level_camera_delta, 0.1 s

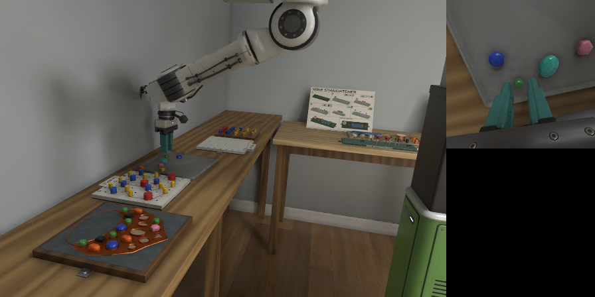R -212 384 1339, 0 100 -1, -38 -1 -92, 24. Base. Camera 431, 1 27 96, 100 -5 0

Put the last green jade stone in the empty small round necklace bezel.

R498506506501499500500 B500500500
